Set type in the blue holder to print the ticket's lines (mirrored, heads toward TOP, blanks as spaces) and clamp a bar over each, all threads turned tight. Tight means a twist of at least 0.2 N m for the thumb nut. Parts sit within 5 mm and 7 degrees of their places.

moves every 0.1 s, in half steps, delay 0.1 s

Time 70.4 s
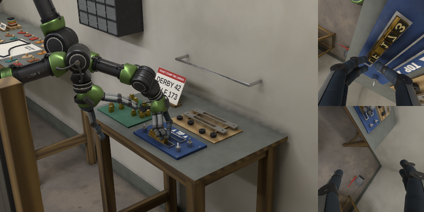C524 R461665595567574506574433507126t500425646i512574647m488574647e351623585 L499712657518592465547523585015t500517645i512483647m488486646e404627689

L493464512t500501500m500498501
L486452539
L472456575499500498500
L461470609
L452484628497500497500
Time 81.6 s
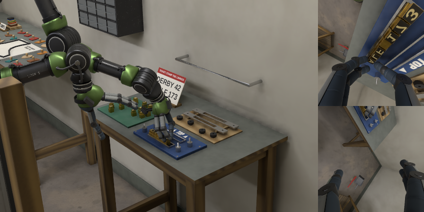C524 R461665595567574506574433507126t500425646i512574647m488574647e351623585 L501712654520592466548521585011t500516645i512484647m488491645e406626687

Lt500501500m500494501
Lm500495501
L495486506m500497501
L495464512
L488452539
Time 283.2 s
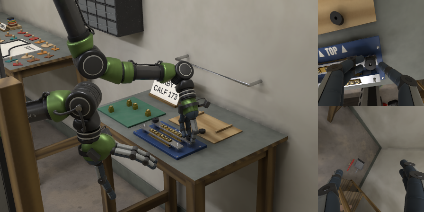C524 R476665510567574492574433491126t500425646i512574647m488574647e367623523 L520710649499600501545501411033t500526646i512476647m488476647e435629635

L499498498501352496500t500494500i500506500m500505500
L499498498501368496500m500505500
L501498498501386496500t500499500i500506500m500505500
L501498498501420496500t500498500i500501500m500502500
Lt500492497i500505498m500504498
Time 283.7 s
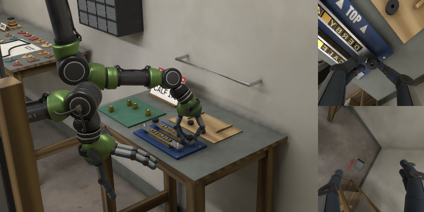C524 R477665510567574492574433491126t500425646i512574647m488574647e367623523 L520710649498600500599502487024t500522646i512482647m488481647e423631630

Lt500484494i500510496m500509497
Lt500478490i500516493m500514494
Li500516493m500512495
Lt500480491i500518493m500511496
L498496501500506500500
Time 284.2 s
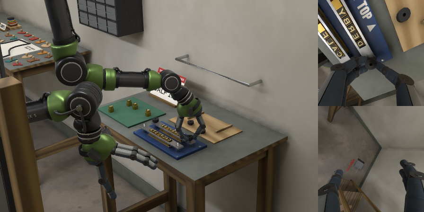C524 R477665510567574492574433491126t500425646i512574647m488574647e367623523 L521710649500600500600500507016t500518644i512483646m488487644e422631629

L496498501500534500500t500479491m500511496
L496496501500568500500
L496496499500602500500
L496498499499626498500t500480492m500510496
L498498501499644498500
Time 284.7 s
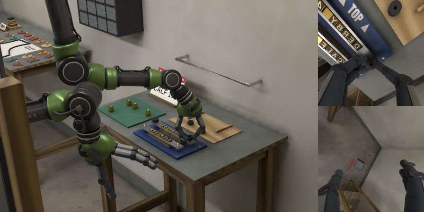C524 R477665509567574492574433491126t500425646i512574647m488574647e367623523 L520710649498600501596502471015t500518644i512484646m488487644e425631631

L500496500497654497500
L500496500498660499500
L499496498496662499500t500481492i500517493m500509496
L501496498496662499500
L501496498496662501500t500483493m500509497
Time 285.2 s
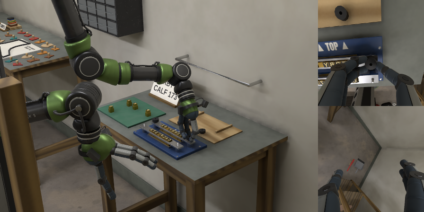C524 R476665510567574492574433491126t500425646i512574647m488574647e367623523 L520710649500600502525502403015t500518644i512483646m488487645e440628637

L501496498496662501500
L501496498497662503500
L501496496498662501500
L500496494501662498500
L500496494501662498500
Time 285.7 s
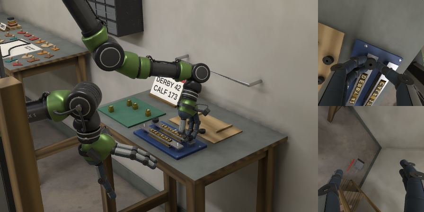C524 R476665510567574492574433492126t500425646i512574647m488574647e367623523 L520710650502600501434502425016t500518644i512483646m488487645e453623639

L500496494501662502500
L500496494500662508500
L500496492502662508500
L498496492502664506500
L498496492501664504500
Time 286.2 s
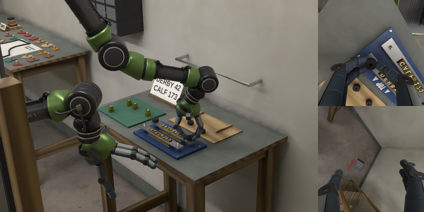C524 R477665510567574492574433492126t500425646i512574647m488574647e367623523 L521710650502600499406502533016t500518644i512484646m488487645e455623633

L496498493503664503500
L496498493502664501500
L494498493502664501500
L494498493502664501500i500515494
L492498494504664499500
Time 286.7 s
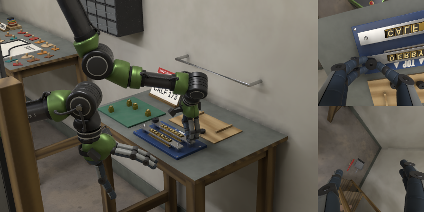C524 R477665510567574492574433491126t500425646i512574647m488574647e367623523 L521710650500600498475502597016t500519645i512484646m488488645e443628629

L492498494502662499500
L493498496501656498500t500490497i500509497m500505498
L493498498503642497500t500499500i500501500m500501500
L494498500503628495500t500501500i500498500m500498500
L496498501503600495500t500501499i500497500m500496500
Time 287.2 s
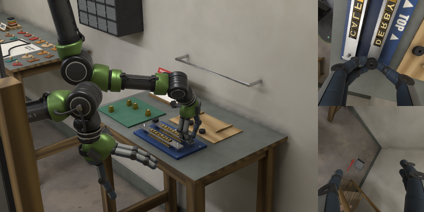C524 R477665510567574492574433491126t500425646i512574647m488574647e367623523 L521710649498600499573502569017t500520645i512484646m488488645e426631629

L501498502501562496500t500502499i500496500m500495500
Lt500503500i500493500m500492501
L500498500499512498500t500504500m500492501
Lt500502500m500493501
Lt500501500
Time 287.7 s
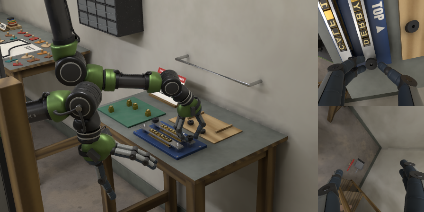C524 R477665510567574492574433491126t500425646i512574647m488574647e367623523 L520710649500600500595500531030t500525645i512477646m488479645e422631629

Lm500497501
hold
L498498501500482500500
L498498499500448500500
L498496501500414500500
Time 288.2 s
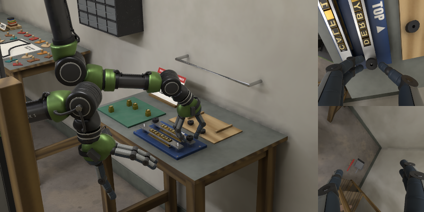C524 R476665510567574492574433491126t500425646i512574647m488574647e367623523 L520710649500600500594501535033t500526645i512476646m488476646e422631629

L498496501500386500500
L501496502502366499500
L502496501502352499500
L502496501504344499500
L502496501504340499500
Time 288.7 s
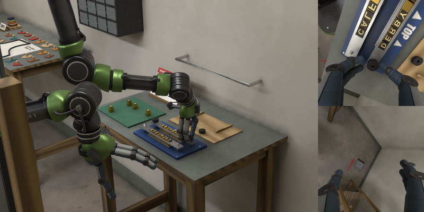C524 R477665510567574492574433491126t500425646i512574647m488574647e367623523 L520710649499600498530502595033t500526645i512476646m488476646e432630629

L501496502504338501500
L499496502502338501500
L498496501501338502500
L498496501501340502500
L496496499499340502500
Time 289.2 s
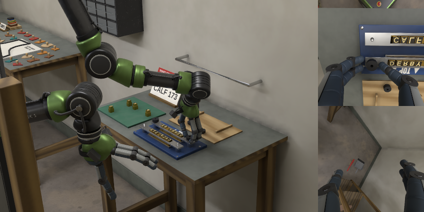C524 R477665510567574492574433491126t500425646i512574647m488574647e367623523 L520710649501600500429501571033t500526645i512476646m488476646e451625631

L496496501498340499500
L496496501498340494500
L496498501498340499500
L496498499497340505500
L496498501496340507500
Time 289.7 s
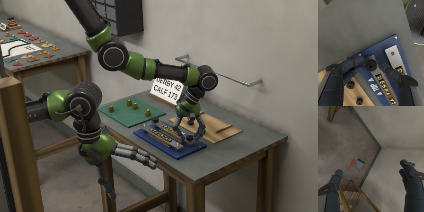C524 R477665510567574492574433491126t500425646i512574647m488574647e367623523 L521710649504600501402504481033t500526645i512476646m488476646e456622635

L498496501495340506500
L498498499497340503500
L497498497496340501500
L497496497498340501500
L495496497498338499500
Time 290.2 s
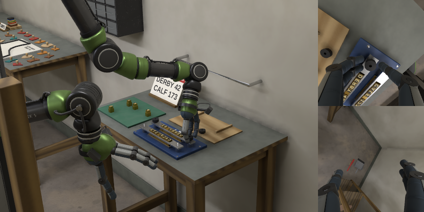C524 R477665510567574492574433491126t500425646i512574647m488574647e367623523 L521710649500600501481501402033t500526645i512476646m488476646e447626639

L497496497498338499500
L498498499498338499500
L498498499499340498500
L498498499499342498500t500498500i500502500m500503500
L498498499501354496500t500491500i500504500m500505500
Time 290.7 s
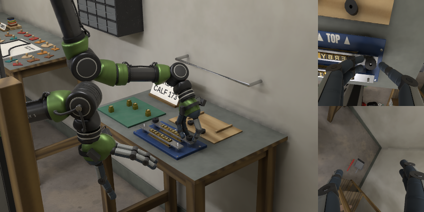C524 R477665510567574492574433491126t500425646i512574647m488574647e367623523 L520710649498600501578502438032t500526645i512476646m488476646e429631633

L499498498501368496500
L501498498501386496500t500496500i500504500m500505500
L501498498501420496500t500502500i500504500m500505500
L502498499501454496500i500504500
Lt500497499i500501500m500501500
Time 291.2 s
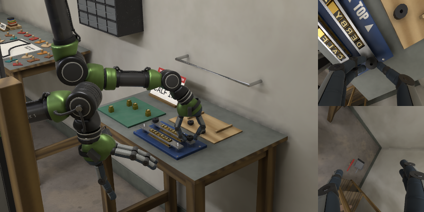C524 R477665509567574492574433491126t500425646i512574647m488574647e367623523 L520710649499600500600501504023t500522646i512482646m488483646e422631629

Lt500488496i500505498m500505498
Lt500479492i500512495m500512495
Lt500475489i500517493m500517493
L496498501502506499500i500517493
L494500502501534502500i500519493
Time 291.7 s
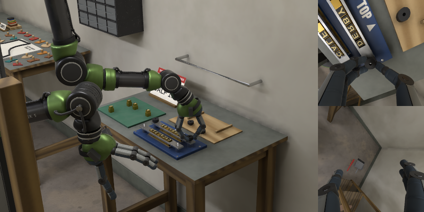C524 R477665510567574492574433491126t500425646i512574647m488574647e367623523 L521710649500600500600500506015t500517644i512483646m488488645e422631629

L494500502501568502500t500479490i500518493m500512495
L494500502501602502500t500480491i500517493m500510496
L496500501500628500500
L496500501499644498500t500481492i500516494m500509496
L498500501497654497500
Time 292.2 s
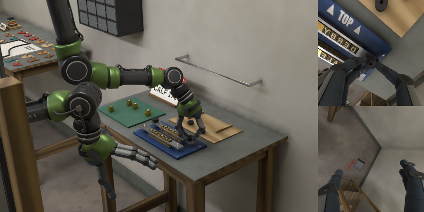C524 R477665509567574492574433491126t500425646i512574647m488574647e367623523 L520710649498600501589502455014t500517644i512483646m488488645e425631631

L501498502497660497500
L501498502496662499500
L502498501496664499500
L502498499496664501500
L502498499496664501500
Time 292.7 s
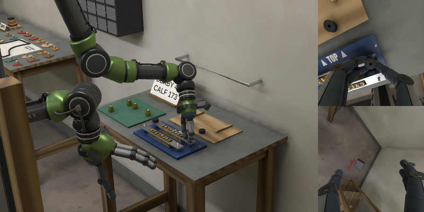C524 R476665510567574492574433491126t500425646i512574647m488574647e367623523 L520710649501600502493502400014t500517644i512483646m488488645e444627638

L504498499497662503500
L503498497499662502500
L503498495500662500500
L502498493500662500500
L502498493499664502500
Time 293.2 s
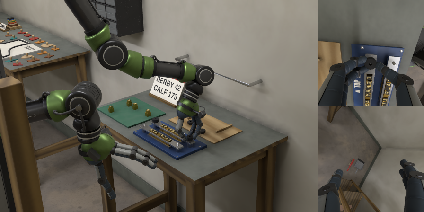C524 R476665510567574492574433492126t500425646i512574647m488574647e367623523 L520711650502600502414503450015t500517644i512483646m488488645e456622639

L502498493500664506500
L502498491500664506500
L499500490502664506500
L497500490501664504500
L495500491501664504500m500508497
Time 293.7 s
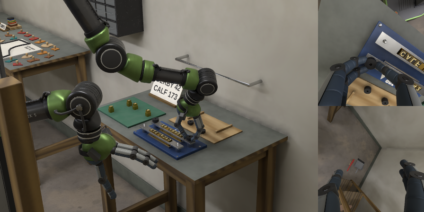C524 R477665510567574492574433492126t500425646i512574647m488574647e367623523 L521711650502600500415502553015t500517644i512483646m488488645e456623633

L495500491501664502500
L493500491502664501500
L493500491502662501500
L491500492502662501500
L492500494502662499500
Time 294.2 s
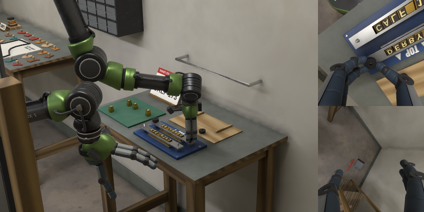C524 R477665510567574492574433491126t500425646i512574647m488574647e367623523 L521711650500600498508502600015t500518644i512483646m488489645e439629629

L490500495502656499500t500489496i500509497m500504499
L491500496503642497500t500499500i500501500m500501500
L491500498503628497500t500501500i500498500m500498500
L494500502503600495500t500502500i500497500m500497500
L497500503501564496500t500502499i500495500m500495500
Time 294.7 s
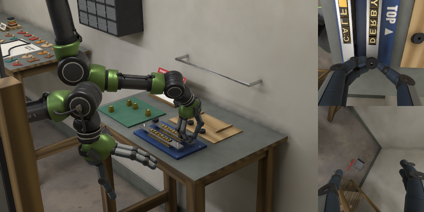C524 R476665510567574492574433491126t500425646i512574647m488574647e367623523 L521711649498600500587502549019t500521645i512483646m488488645e424631629

Lt500503499i500495500m500491500
Lt500504500i500495500m500491501
L500498500i500497501
Lt500501501i500498501m500495502
Lm500497501
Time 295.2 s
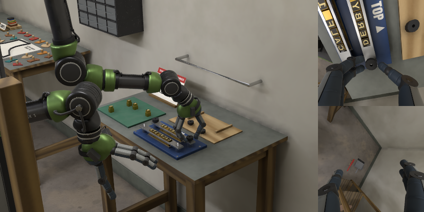C524 R477665510567574492574433491126t500425646i512574647m488574647e367623523 L521711649500600500595500531032t500526645i512476647m488477646e422631629

L498498499501482502500
L498496499501450502500
L498496499500418500500
L498496501500390500500
L501496502502368499500
L501496502502354499500
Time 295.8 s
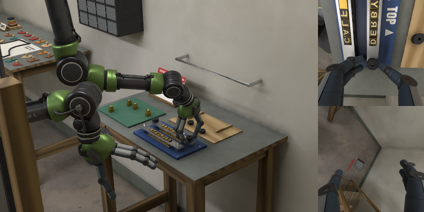C524 R476665510567574492574433491126t500425646i512574647m488574647e367623523 L520711649499600499579502561032t500525645i512476647m488476646e424631629

L501496502504344499500
L502496501504340499500
L501496502504340499500
L501496502502340501500
L498496501501340502500
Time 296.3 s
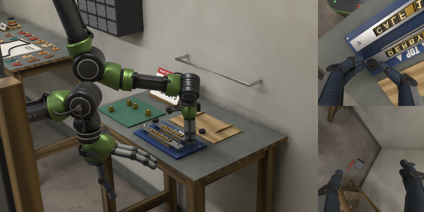C524 R477665510567574492574433491126t500425646i512574647m488574647e367623523 L520710649500600499489501599032t500525645i512476647m488476646e440629629

L498496501501338502500
L496496501501338502500
L496496501498340501500
L496496501497340497500
L496496501498340499500
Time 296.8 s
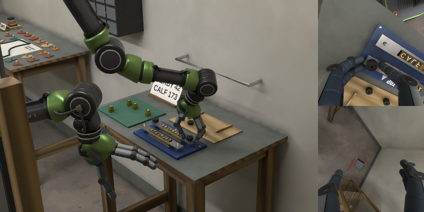C524 R477665510567574492574433491126t500425646i512574647m488574647e367623523 L521710649502600500403502526032t500525645i512476647m488476646e457622634

L496498501497340503500
L496498501495340506500
L498498499495340506500
L498498499497340503500
L497496497497340503500
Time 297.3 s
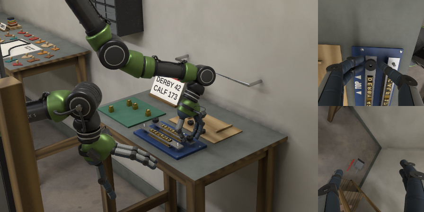C524 R477665510567574492574433491126t500425646i512574647m488574647e367623523 L521710649501600501432502427032t500525645i512476647m488476646e453623639

L495496497498340501500
L495496497498340501500
L497498497498340499500
L498498499498338499500
L498498499499338498500
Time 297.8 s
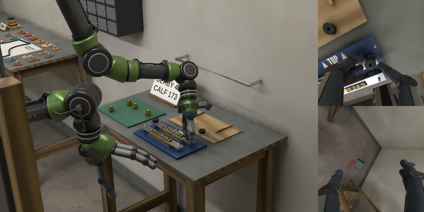C524 R476665510567574492574433491126t500425646i512574647m488574647e367623523 L520710649499600501522502402032t500525645i512476647m488476646e440628637

L498498499499340498500t500498500i500503500m500502500
L499498498501352496500t500495500i500505500m500505500
L499498498501368496500i500505500
L501498498501384496500t500495500i500505500m500505500
L501498498501416496500t500501500i500505500m500505500
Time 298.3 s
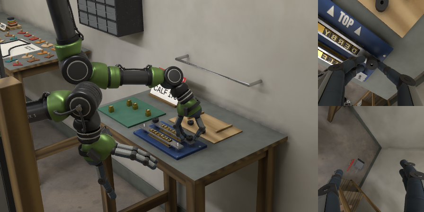C524 R477665510567574492574433491126t500425646i512574647m488574647e367623523 L520710649498600500595502470026t500522645i512480647m488479646e425631631

Lt500498499i500501499m500501499
Lt500490497i500506498m500505498
Lt500482493i500511495m500510496
Lt500486495i500509497m500508498
Lt500486494i500511496m500508497
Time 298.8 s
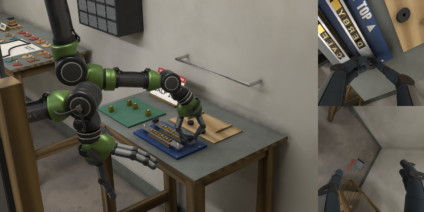C524 R477665510567574492574433491126t500425646i512574647m488574647e367623523 L521710649500600500600500506018t500519645i512483646m488484645e422631629

L496498499500504500500t500483492i500514494m500511496
L496498499500530500500t500485494i500512495m500509497
L496498499500562500500t500483493i500514494m500510496
L496498499500594500500t500479491i500517493m500512495
L496498499500622500500t500478490i500518493
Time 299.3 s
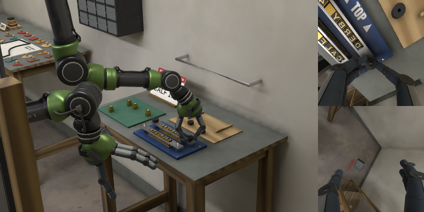C524 R477665510567574492574433491126t500425646i512574647m488574647e367623523 L521711649499600500599501489016t500519644i512484646m488486645e423631630

L498498501499640498500m500512495
L498498501498652499500
L500498500497658497500
L500496500496662499500
L500496500496664499500
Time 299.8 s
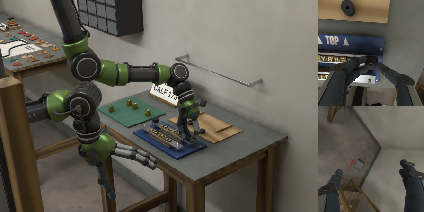C524 R476665510567574492574433491126t500425646i512574647m488574647e367623523 L520711649500600502539502408015t500518644i512484646m488487644e436629635

L502496499496664501500
L502496499496662501500
L501496498496662501500
L501496498497662503500
L501496496498662501500
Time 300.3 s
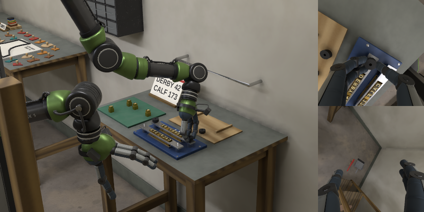C524 R476665510567574492574433491126t500425646i512574647m488574647e367623523 L520711650501600502446502416015t500518644i512484646m488487644e450624639

L501496496500662500500
L500496494499662502500
L500496494499662504500
L500496494500664506500
L500498492501664504500
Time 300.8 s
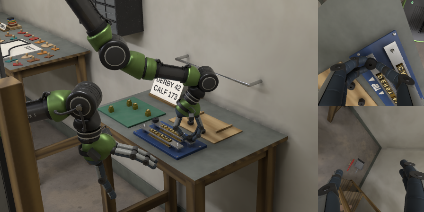C524 R477665510567574492574433492126t500425646i512574647m488574647e367623523 L520711650502600500400502508015t500518644i512484646m488487644e458621636

L498498492501664504500
L498498492503664503500
L496498493502664501500
L496498493502664501500
L494498493502662501500
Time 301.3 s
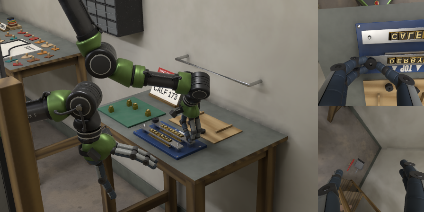C524 R477665510567574492574433492126t500425646i512574647m488574647e367623523 L521711650501600499461502592015t500518644i512484646m488488644e448626630

L494498493502662501500
L492498494502662499500
L493498496502658499500t500486494i500512495m500507497
L493498496503646497500t500497499i500503499m500501499
L493498498503630495500t500501500i500499500m500499500
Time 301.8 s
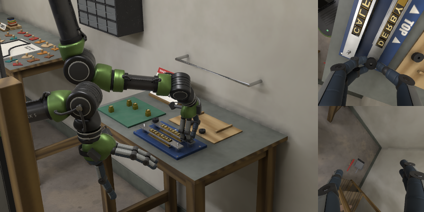C524 R477665510567574492574433491126t500425646i512574647m488574647e367623523 L521711649498600499570503571016t500520644i512484646m488488644e427631629

L496496501503606495500t500501500i500497500m500497500
L499498502501570496500t500502499i500496500m500496500
L501498502501538496500i500495500m500496500
Li500497500
Lt500501501i500496501m500495502
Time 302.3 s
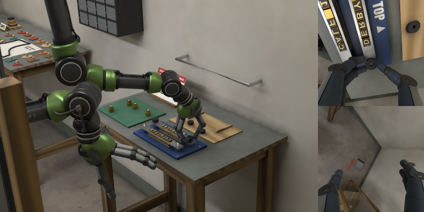C524 R476665510567574492574433491126t500425646i512574647m488574647e367623523 L520711649500600500595500531024t500523643i512479646m488484644e422631629

Lt500502502m500494502
Li500497501m500494502
L498498499500488500500t500502501m500495501
L496496499501458502500
L498496499501426502500i500499500
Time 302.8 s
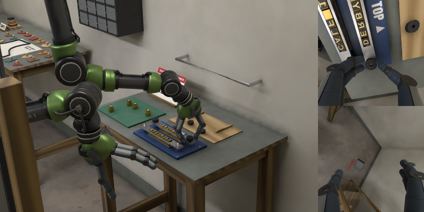C524 R477665510567574492574433491126t500425646i512574647m488574647e367623523 L520711649500600500594500533031t500525645i512476647m488477646e422631629

L498494501500394500500
L501496502500372500500
L501496502501354498500
L502496501503346497500
L502496501504340499500
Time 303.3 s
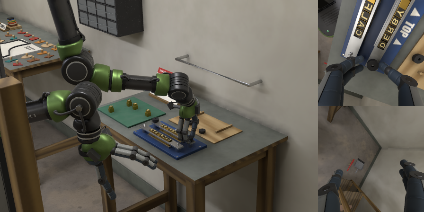C524 R477665510567574492574433491126t500425646i512574647m488574647e367623523 L520711649499600498536502593033t500526645i512476647m488476646e431630629

L501496502504340499500
L501496502502338501500
L498496501501340502500
L498496501501340502500
L496496501499340502500
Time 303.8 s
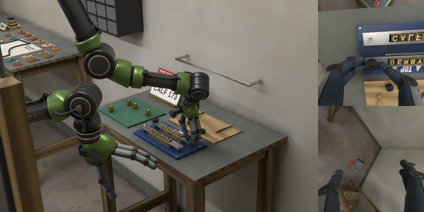C524 R477665510567574492574433491126t500425646i512574647m488574647e367623523 L520710649502600499434501575033t500526645i512476647m488476646e450625630

L496496501498338501500
L496496501497340497500
L496496499498340499500
L496498501497340503500
L498498501495340506500
